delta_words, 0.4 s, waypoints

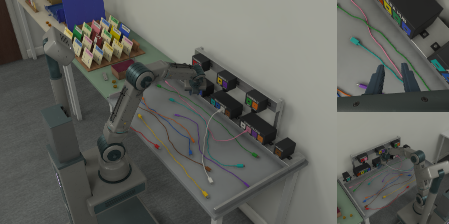R 117 1151 1640, 0 87 50, 100 0 0, 29. Base. Camera 1279, -1 62 79, 100 2 0

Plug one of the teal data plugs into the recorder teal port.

R left 51 down 15 away 48 ccw 29 B500500500
